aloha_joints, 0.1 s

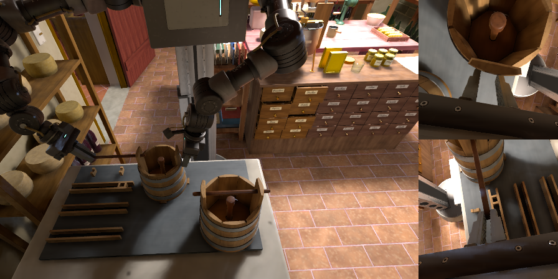R joints 61 76 -96 97 -42 21 -153, 391 -428 185, 7 57 -82, 99 -13 0, 9. L joints 79 -7 -119 83 -44 -5 -98, 430 -103 149, -3 -30 -95, -99 12 0, 28. Torso joints 939. Base. Camera 973 -92 774, -71 10 -70, 16 99 -1
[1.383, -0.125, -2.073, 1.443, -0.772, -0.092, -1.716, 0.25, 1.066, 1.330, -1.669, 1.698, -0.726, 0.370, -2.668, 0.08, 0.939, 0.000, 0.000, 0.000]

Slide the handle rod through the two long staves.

[1.383, -0.126, -2.073, 1.443, -0.771, -0.091, -1.717, 0.25, 1.056, 1.303, -1.653, 1.766, -0.709, 0.300, -2.601, 0.00, 0.939, 0.000, 0.000, 0.000]
